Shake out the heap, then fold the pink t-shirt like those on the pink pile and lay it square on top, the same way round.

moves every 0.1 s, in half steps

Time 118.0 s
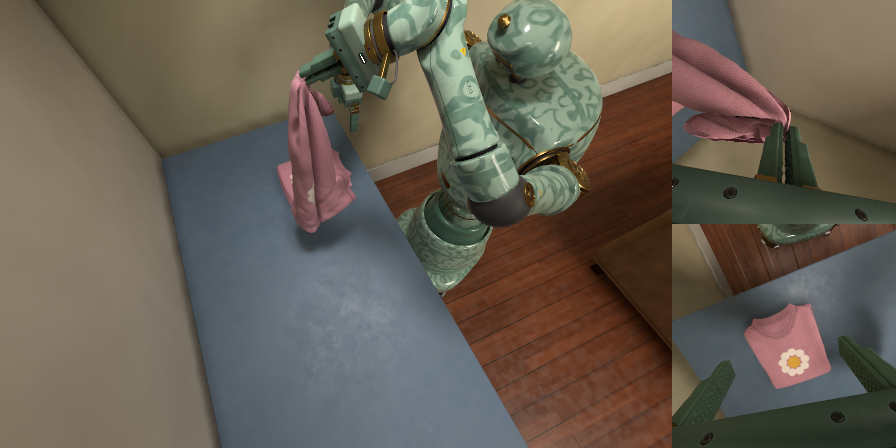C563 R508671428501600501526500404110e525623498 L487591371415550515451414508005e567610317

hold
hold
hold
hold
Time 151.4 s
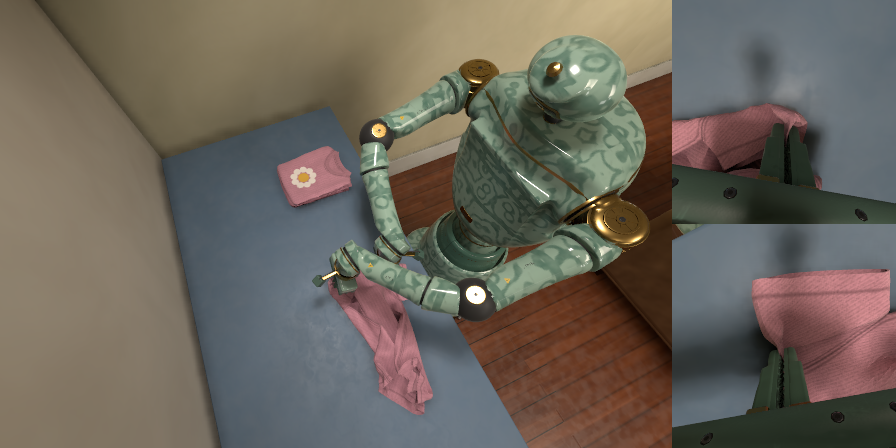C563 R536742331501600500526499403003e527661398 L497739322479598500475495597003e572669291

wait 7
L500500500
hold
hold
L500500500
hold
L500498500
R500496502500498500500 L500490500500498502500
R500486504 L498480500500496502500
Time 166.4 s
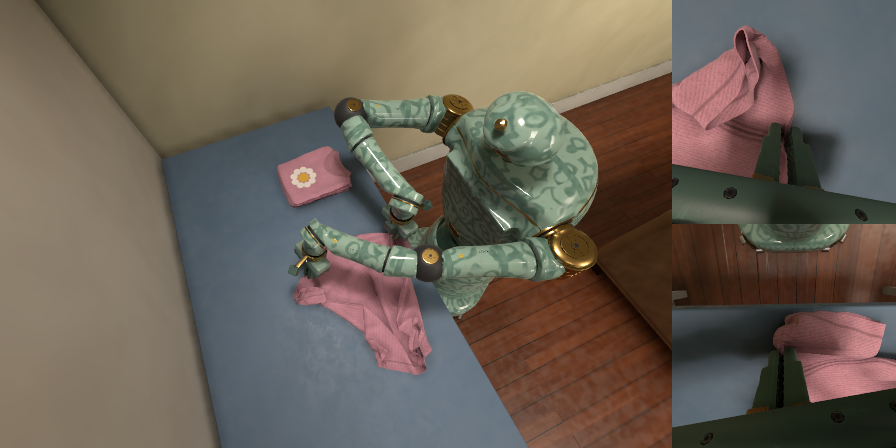C563 R546736361500600500557500418003e510662420 L475741331481597484437500578002e554682317

hold
hold
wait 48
R500490500500502498500 L500492500500504498500
R500480502500506498500 L502478498500508498500
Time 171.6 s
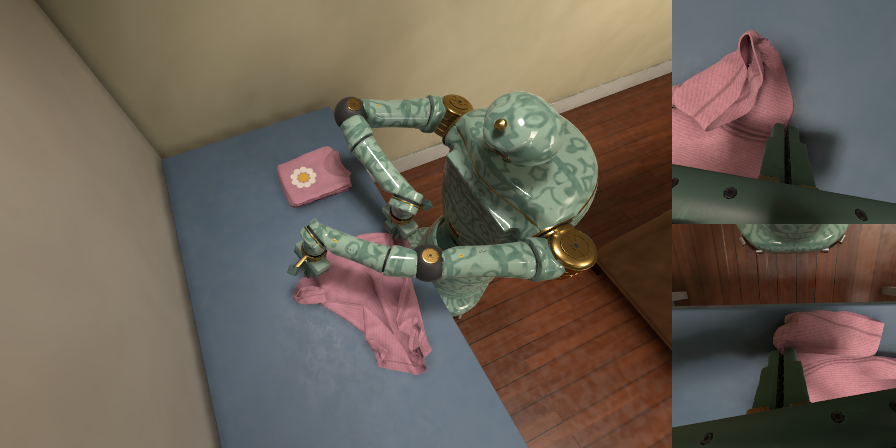C563 R546735360501600500556500417003e510661421 L475740331481597484438501579002e554682317

R500468502500510500500 L502458494500514500500
R500460504500512500500 L506444490500518500500
R498452504500514500500 L508434488500520498500
R494448508500512500500 L510432486502520498500
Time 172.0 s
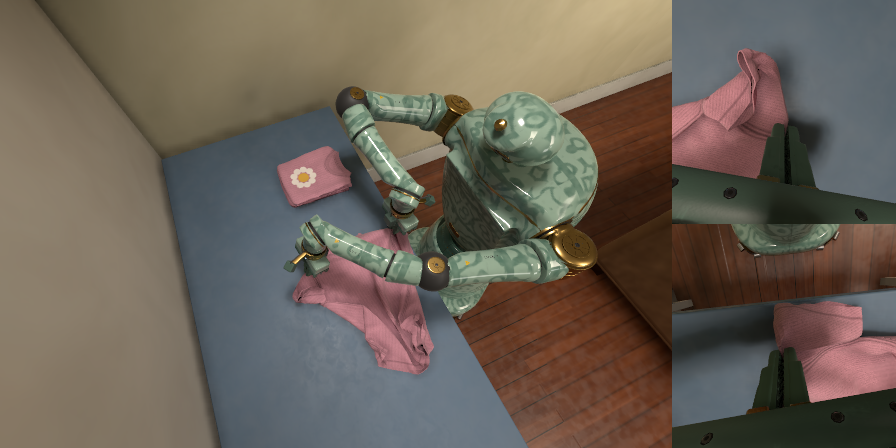C563 R545726361500600500549500413003e511655423 L476728329480597487449501586002e555676310

R492444510500502502500 L511430482502508500500
R492444512500490504500 L515432478504494502500
R487442516500480506500 L519434477506482502500
R483440519500474508500 L523436471508476502500e513458456
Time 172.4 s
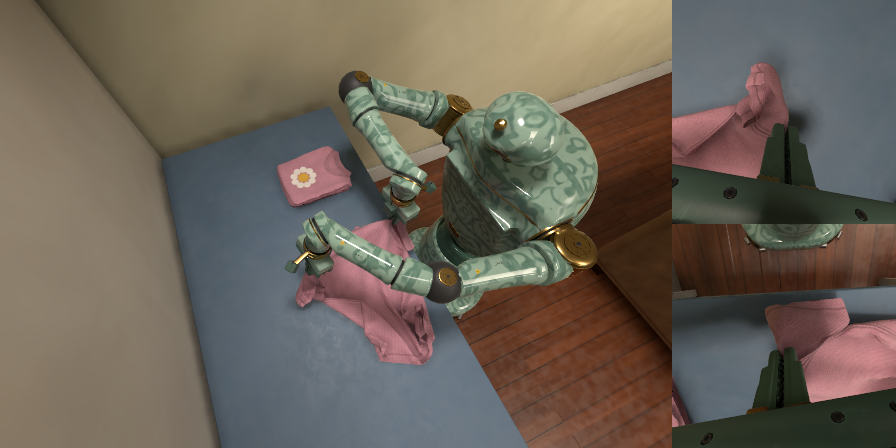C563 R542715364497600499556501417003e513647428 L479715324479597489444497583002e556670301

R481438521500472508500 L527438465508472502500
R481438525500472506500 L531440463508470502500
R479438527500472506500 L533440463508472502500
R477438527500472508500 L535440463508472502500
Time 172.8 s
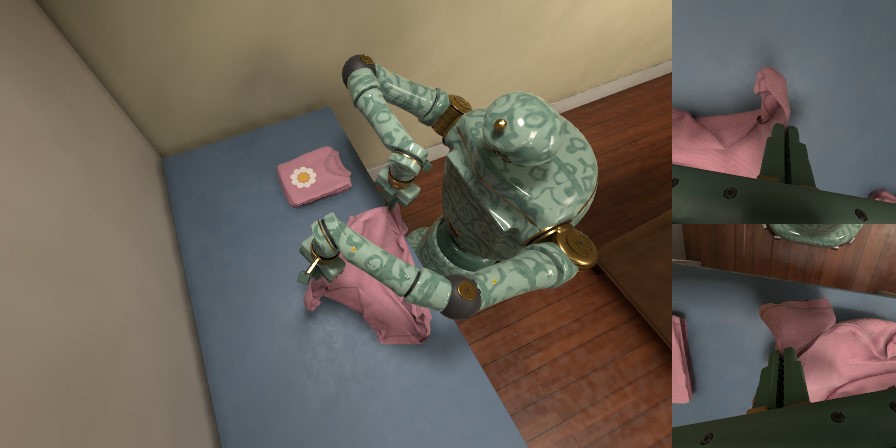C563 R538702369493600497572503430003e516642437 L485702317478597490429491570002e561661291

R475440525500472508500e511490538 L535440463508472502500
R475440521502472508500 L537442465508470502500
R473442519502472508500 L537444469508470504500
R475442515502470508500 L537444473508472504500
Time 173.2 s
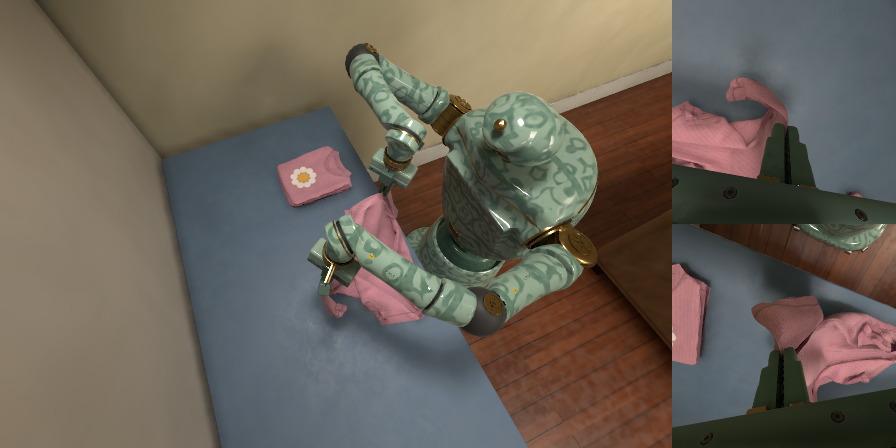C563 R532690373488599495584507446003e518640445 L493690310477597491417485554002e567653282

R476442513502470510500 L537444475506472504500
R472444511504470512500 L537444477506470504500
R468446511504472512500 L541446481508470506500
R466448509504472512500 L543446481508470508500
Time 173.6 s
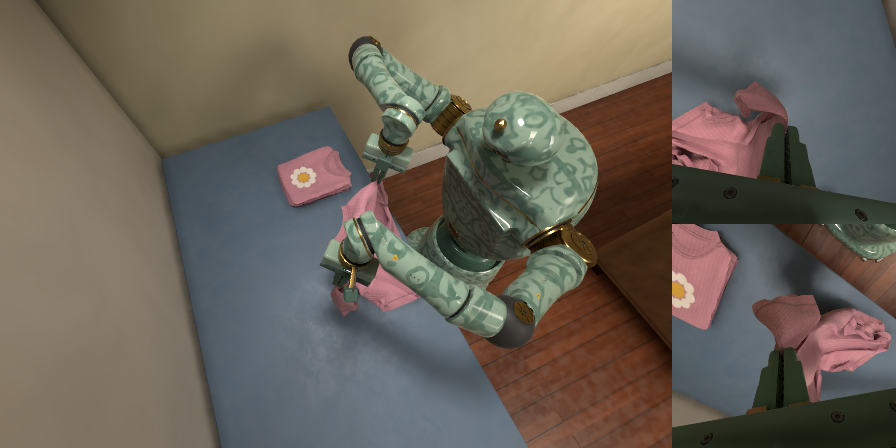C563 R526678376482598493593515466003e520637449 L501679305475596491409479535002e574646276

R466448507504472512500 L545448483506470508500
R464448505504470512500 L547448486506470506500
R464448503504470512500 L546448488508470506500
R462448503504470514500 L546446488508470506500
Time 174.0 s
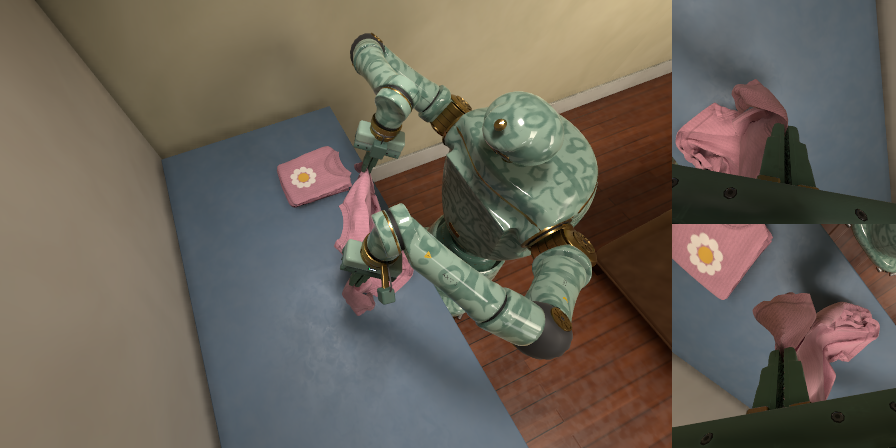C563 R518668376476597491597523487003e521636450 L510668302471595490405473514002e583638271

R464446501504472514500e498500494 L544446489506470506500e546454496
R466446499504472514500 L544444491506470506500
R470444495504472514500 L540442495506472508500
R472440493504474514500e512478492 L538440495506474510500
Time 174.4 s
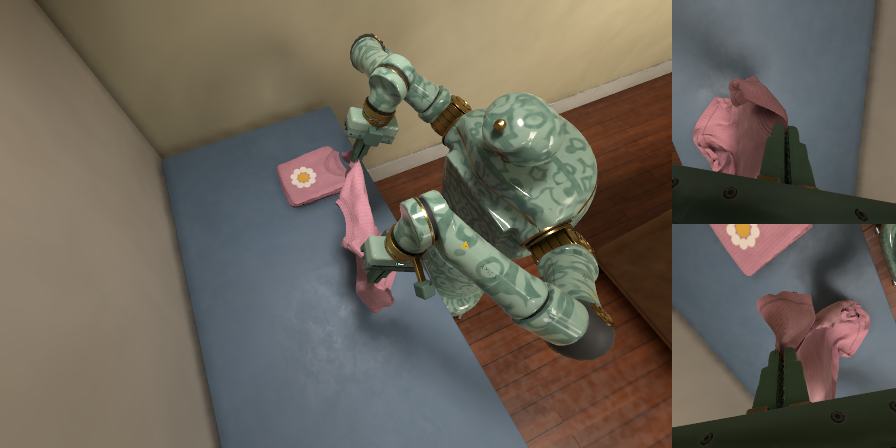C563 R511656376469594487595532508003e521635448 L518657301468594487406467493002e593629270

R472438493503478516500e514474490 L536438497504476514500
R474434491501480520500 L534434499503478516500e534476499
R476432489501480520500 L532432499503480518500e526486495
R476432487501480520500e517474485 L528432497503482518500e520492495
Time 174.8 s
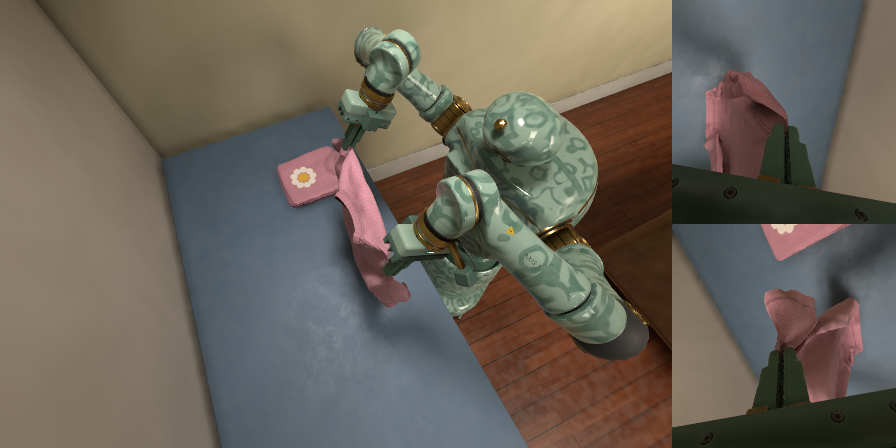C563 R505643373460590483588543522003e524631446 L525643300459590484413456477002e600624269

R478436485503482518500 L526434499501482518500e518488503
R482440487501486518500 L524440503501484516500e514488504
R488452490502488514500 L518454503502488512500e512488506
R490466494500492510500 L514466500500492508500e510488506
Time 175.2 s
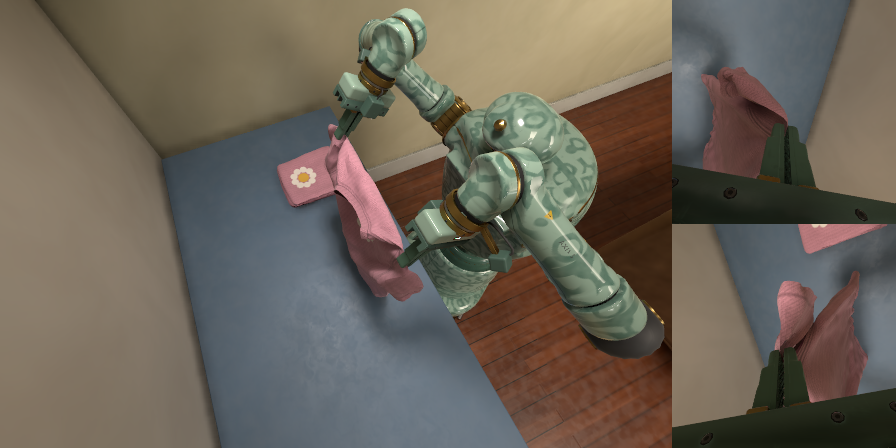C563 R502632371453586480580551532003e526626441 L529632300452586481421448468002e604622270

R496482496500496506500 L508482500500494504500
hold
hold
hold
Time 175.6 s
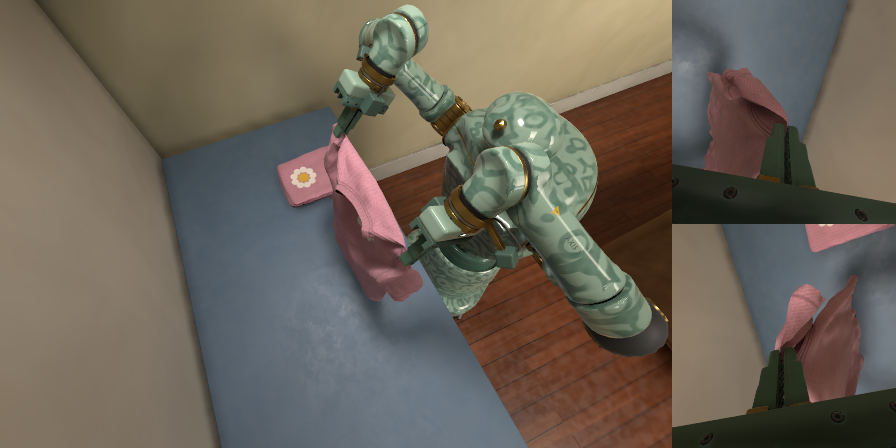C563 R501630370451585480579553532003e527626441 L530631300451585480422447467002e605621270

R502498500 L502496502
R504488502e514482508 L504486502e504488504
R506472502e528458515 L506472502e510474506
R510452504498500502500e534442515 L508456504500500502500e514458510
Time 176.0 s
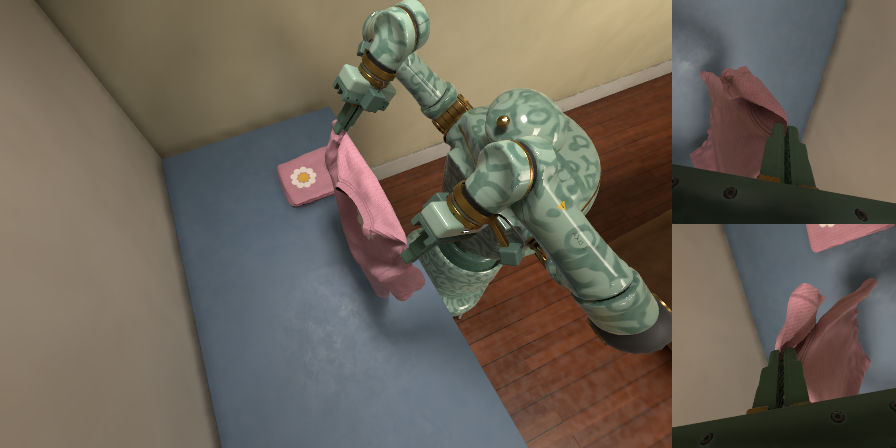C563 R501626371451585480579553532003e529622442 L530627300451585480422447467002e606618271

R508442504e534438509 L508444504e514450514
R504444502e530442503 L504444502e510452514
R500450500e522448499 L500450500e508456512
R500458498e516454501 L500458498e506458508
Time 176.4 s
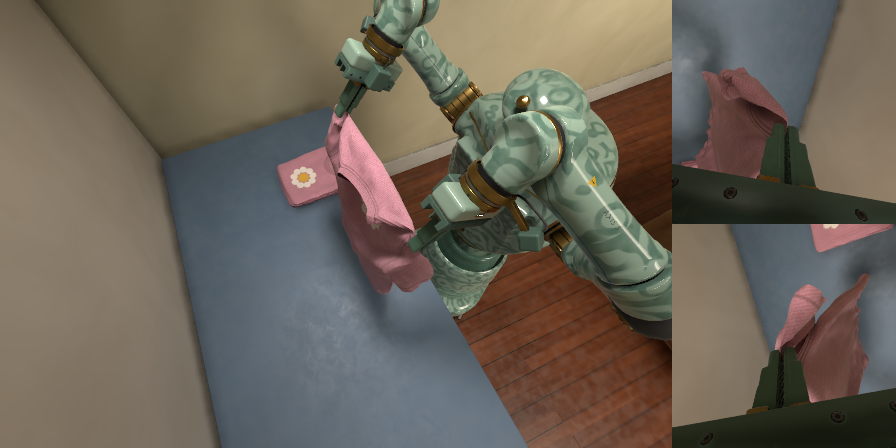C563 R502615371451585479578553532003e536609443 L531616301451585480422447467002e608608274

R500456500e516454501 L500456498e506458508
R500454500e514456498 L500456500e504458510
R498458500e512458498 L498458500e502460510
R496468498e508462500 L496466498e502464506
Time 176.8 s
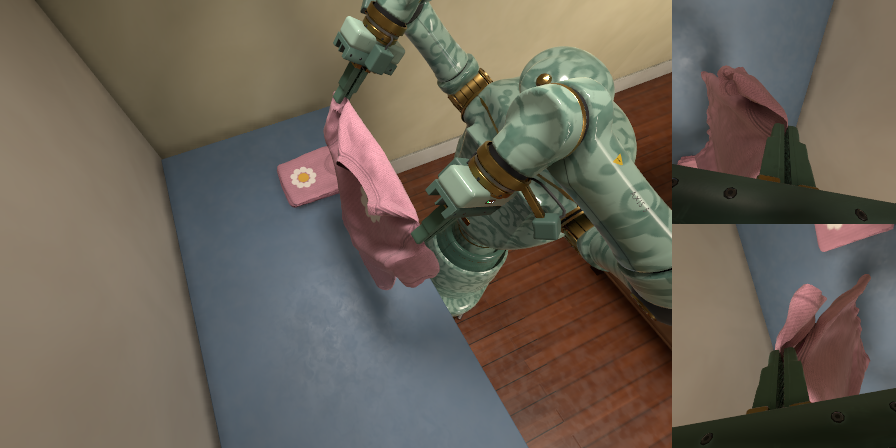C563 R502607371451585479578553532003e539600443 L531607301451585480422447467002e609599276

R496480498e504470502 L496480498500500500500e500474500
R498492500500500498500
L498500500
R498500500 L500500500
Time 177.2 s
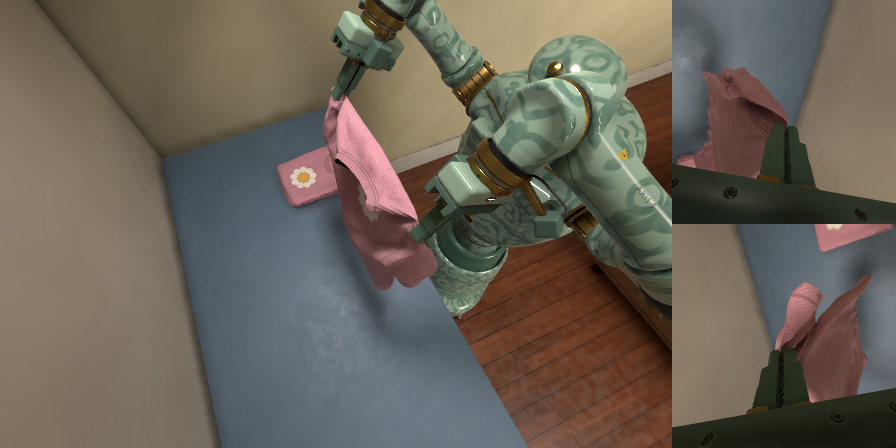C563 R501605370452585479579552532003e539596443 L530606300451585480422447467002e609596276

hold
hold
hold
hold
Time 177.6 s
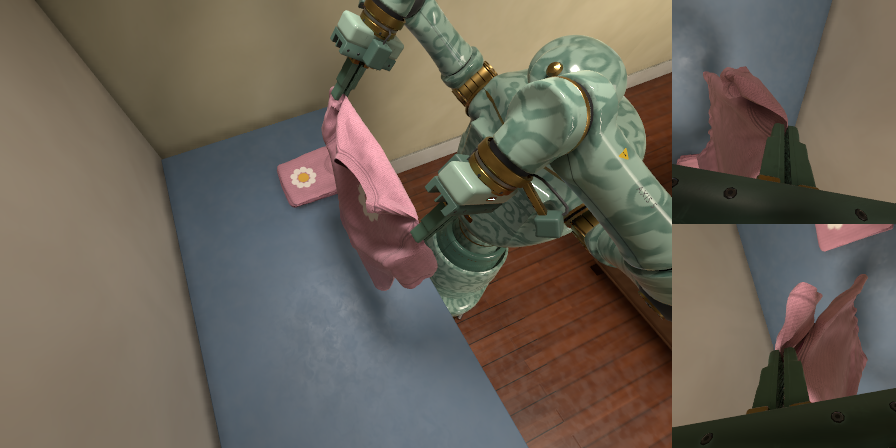C563 R501605370452585479579553532003e539596443 L530606300451585480422447467002e609596276

hold
hold
L502498500
hold
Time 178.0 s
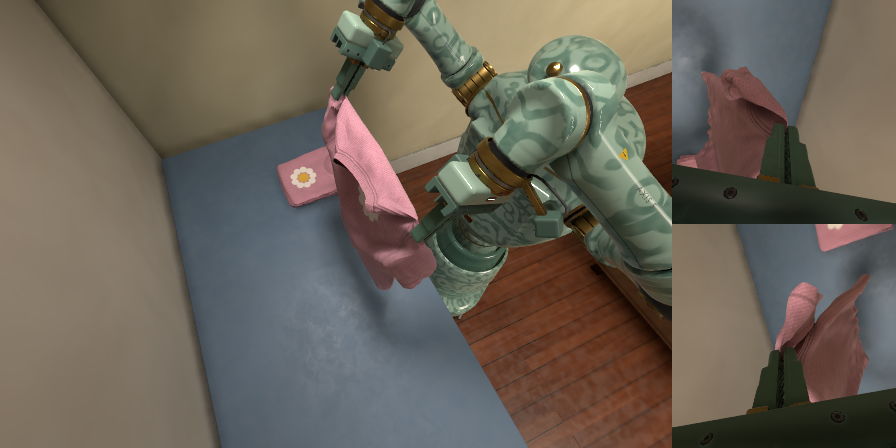C563 R501605370452585479579553532003e539596443 L530606300451585480422447467002e609596276

hold
hold
hold
hold
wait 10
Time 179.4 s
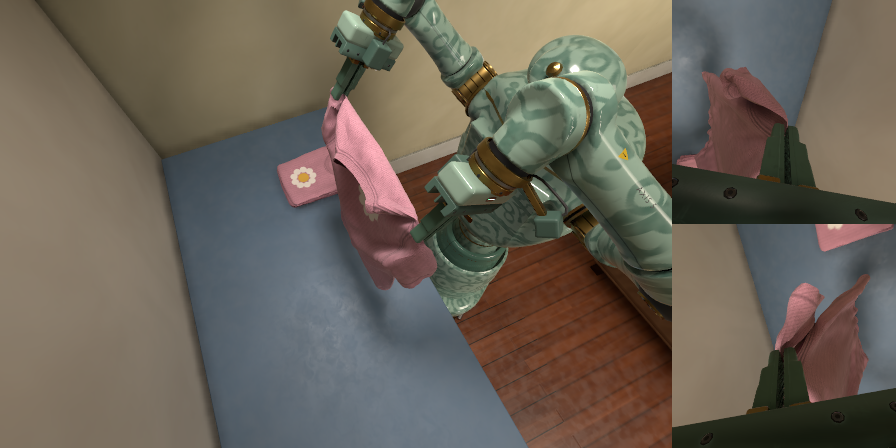C563 R501605370452585479579553532003e539596443 L530606300451585480422447467002e609596276

R486460496 L486458494
R470418489 L468418487
R465398483 L460398485500500500500
R482448491 L482450493
